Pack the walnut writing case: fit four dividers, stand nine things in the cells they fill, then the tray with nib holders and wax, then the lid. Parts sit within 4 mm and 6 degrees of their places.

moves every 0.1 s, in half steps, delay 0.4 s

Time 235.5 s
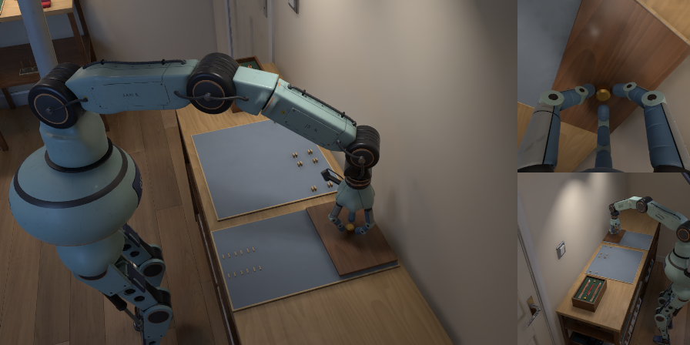C542 R549727446500600498596500529031t500477647i520512647m480511647e470632464

Rt500506500i494497500m506497500
Rt500506499i495497498m505498498
Rt500513495i484491492m517491492
Rt500523488i472484481m528484481
Rt500529482i466480472m534480472
Ri467481473
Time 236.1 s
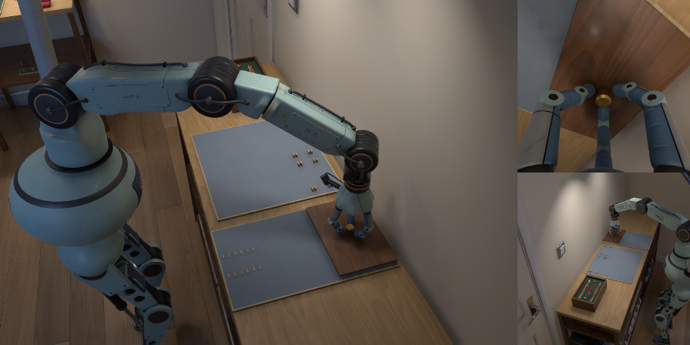C542 R549730446500600498596500529029t500478647i520511647m480511647e470633464

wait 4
R500496500
hold
hold
hold
R500476500
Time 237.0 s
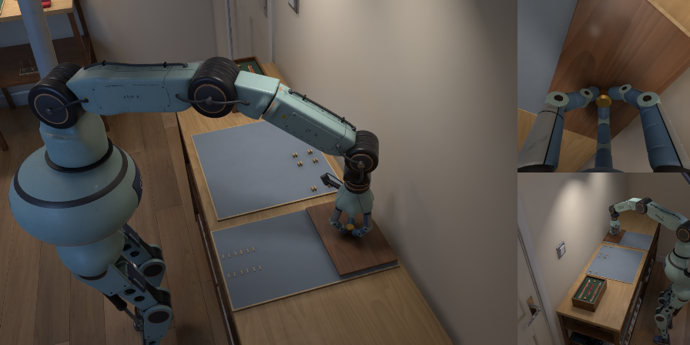C542 R549730446500600498596500529015t500484645i513508644m487508645e470633464

R500454500
R500442500
R500438500
R500438500
R497442504
R486450521
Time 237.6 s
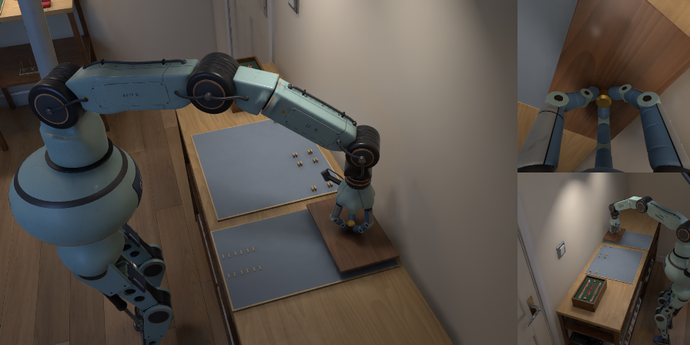C542 R549724446500600498596500529015t500484645i513508644m487508645e469628464

R476460544
R463476571
R455490591
R450496598
R448496599
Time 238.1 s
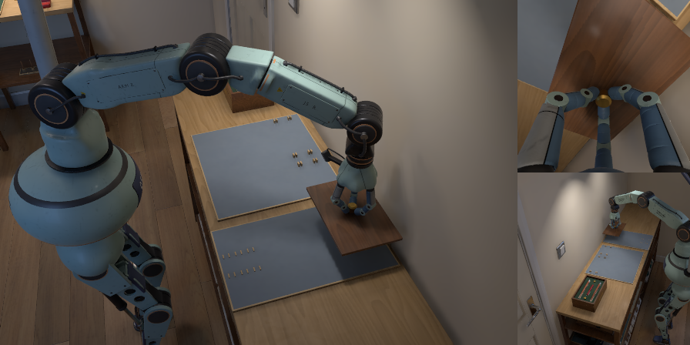C542 R548710448501600498596500529015t500484645i513508644m487508645e467618465

R447496597
R449496597
R450498598
R448498599
R448498599
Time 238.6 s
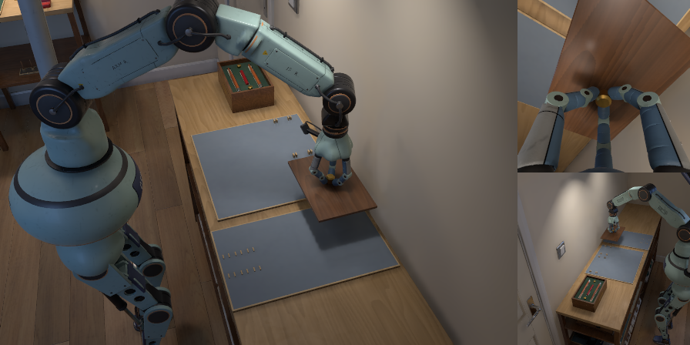C542 R536707472501600498596500529015t500484645i513508644m487508645e460600478

R449496601
R450496598
R450498598
R449498597
R448498599
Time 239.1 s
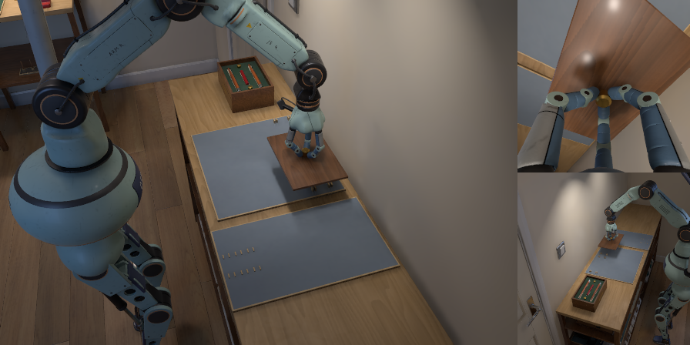C542 R522707499501600498596500529015t500484645i513508644m487508645e453591492

R448498599
R448498599
R450496598
R450496598
R450498598
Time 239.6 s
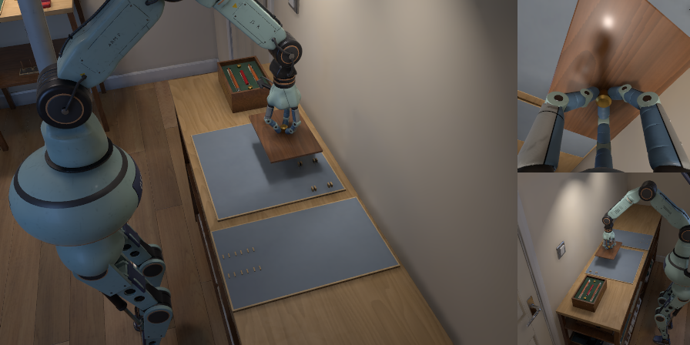C542 R508707526501600498596500529015t500484645i513508644m487508645e446586505

R450498598
R448498599t500527482i468482474
R448498599
R450498598
R449498601
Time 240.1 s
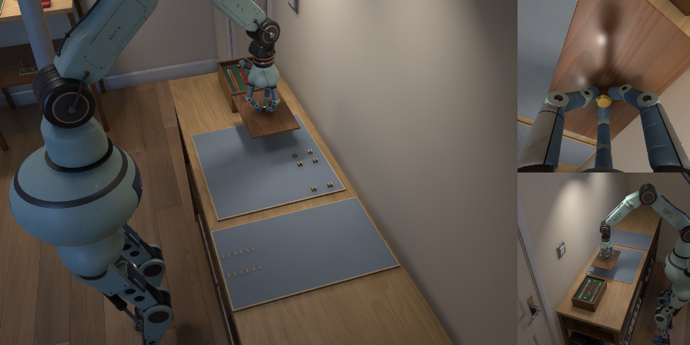C542 R494707554501600499596500529015t500484645i513508644m487508645e439586518

R450498598
R449498597
R450498598
R452498595
R458498583
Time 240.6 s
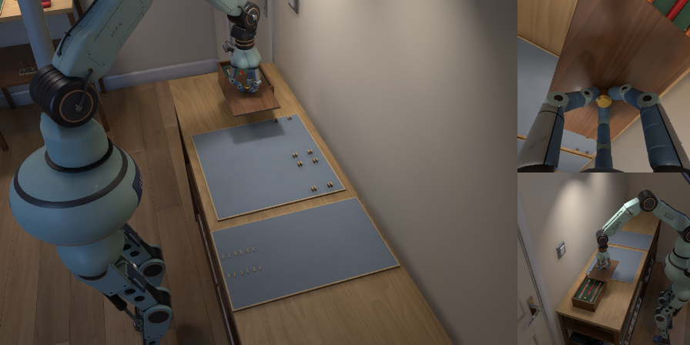C542 R480706582501600499596500529015t500485645i513508644m487508645e432590532

R466498565
R484498533
R494498510
hold
hold
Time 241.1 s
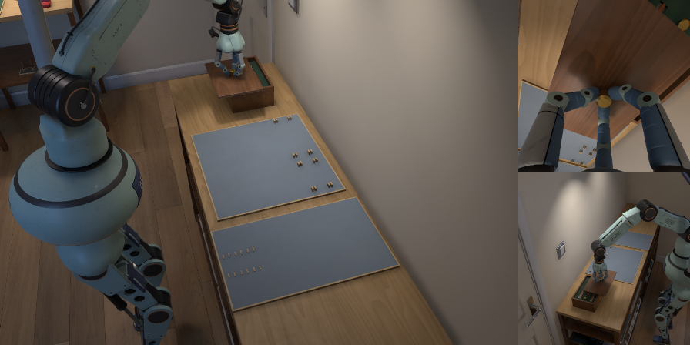C542 R465706609500600499596500529015t500485645i513508644m487508645e425599547

hold
hold
R502500499
hold
hold
